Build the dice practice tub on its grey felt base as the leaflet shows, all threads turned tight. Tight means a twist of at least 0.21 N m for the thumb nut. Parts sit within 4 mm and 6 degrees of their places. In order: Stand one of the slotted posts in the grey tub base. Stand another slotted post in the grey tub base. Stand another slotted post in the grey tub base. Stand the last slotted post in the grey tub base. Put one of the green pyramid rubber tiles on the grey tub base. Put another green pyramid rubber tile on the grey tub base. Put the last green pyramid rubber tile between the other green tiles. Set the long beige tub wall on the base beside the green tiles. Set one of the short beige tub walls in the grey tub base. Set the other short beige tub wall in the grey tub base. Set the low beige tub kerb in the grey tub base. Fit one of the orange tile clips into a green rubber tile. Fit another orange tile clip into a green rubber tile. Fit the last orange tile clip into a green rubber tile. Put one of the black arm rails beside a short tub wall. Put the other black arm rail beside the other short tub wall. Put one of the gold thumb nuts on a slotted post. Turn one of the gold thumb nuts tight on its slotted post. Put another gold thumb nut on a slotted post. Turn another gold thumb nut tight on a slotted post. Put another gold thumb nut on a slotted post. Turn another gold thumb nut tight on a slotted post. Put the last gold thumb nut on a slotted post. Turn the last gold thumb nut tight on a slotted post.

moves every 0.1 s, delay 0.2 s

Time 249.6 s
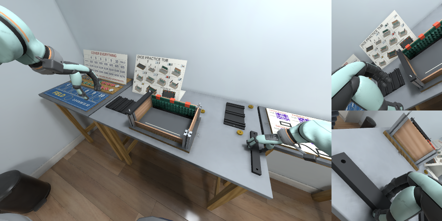C542 R602623317500600500411500546025t513520604i520558605m505558605e626571236 L435546331500600500480500402040t513487605i520435606m506434606e373528267

hold
R498493499
R496487500
R490483503
R484482505
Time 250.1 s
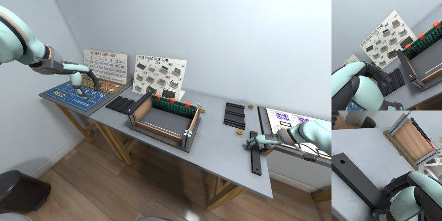C542 R601622317500600500411500546025t513520604i520557605m506557605e626571236 L435546331500600500480500402040t513487605i520435606m506434606e373528267

R481483506
R480484507
R479485507
R479486507
R479486507
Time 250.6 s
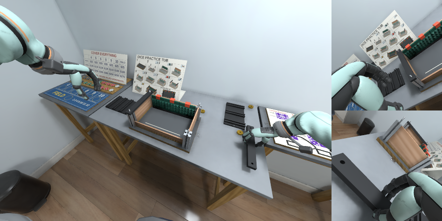C542 R592613321500600500411500546025t513520604i520557605m506557605e625567241 L435546331500600500480500402040t513487605i520435606m506434606e373528267

R478486507501499500500
R476485508
R473483510
R467481513
R461478514
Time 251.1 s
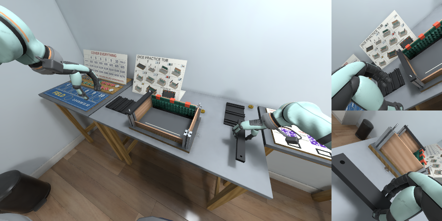C542 R581606325501600501411500545025t513520604i520557605m506557605e623566247 L435546331500600500480500402040t513487605i520435606m506434606e373528267

R459475515
R459475515
R462478513
R468481511
R475484509
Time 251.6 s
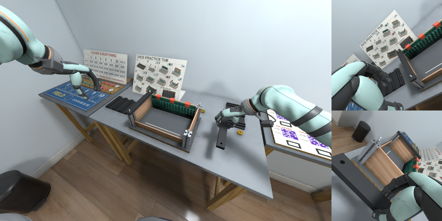C542 R560595334501600500411501545025t513520604i520557605m506557605e615563262 L435546331500600500480500402040t513487605i520435606m506434606e373528267

R481487506
R484489505500499500500
R484490505
R484490506
R483490506
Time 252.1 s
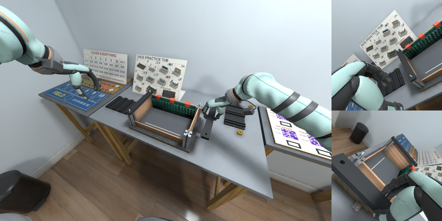C542 R546587339501600500410501544025t513520604i520557605m506557605e607559271 L435546330500600500480500402040t513487605i520435606m506434606e373528267

R483491505
R484491505m499491497
R483492505
R483495505
R488500504
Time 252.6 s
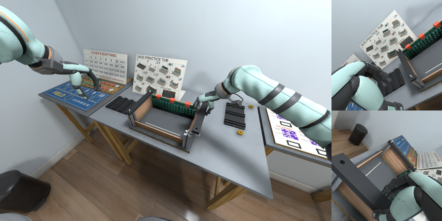C542 R536583343501600500410501544025t513520604i520557605m505557605e599556279 L435546330500600500480500402040t513487605i520435606m506434606e373528267

R493505502
hold
R500500498
hold
hold
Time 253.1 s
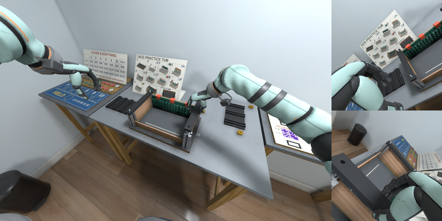C542 R531584345501600500410501544025t513520604i520557605m505557605e596556280 L435546330500600500480500402040t513487605i520435606m506434606e373528267

hold
R501498499
R502498499
hold
hold
hold
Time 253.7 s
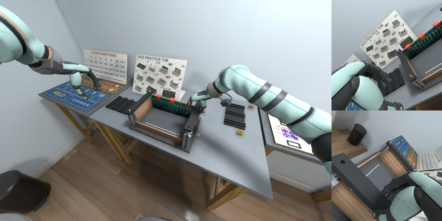C542 R531584345501600500410501544025t513520604i520557605m505557605e596556280 L435546330500600500480500402040t513487605i520435606m506434606e373528267

R501500500499500500500t500519494m500491497
R502503501498499500500
R501504500
R501504499
R501503498
R501503498
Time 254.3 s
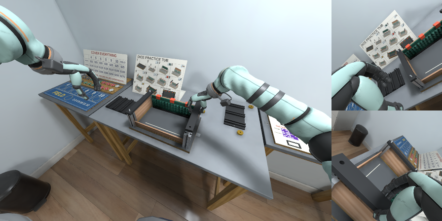C542 R531586346501600498410501543025t512520604i520557605m505558605e595557281 L435546330500600500480500402040t513487605i520435606m506434606e373528267

hold
hold
hold
R501500499
R501498499
R501497498
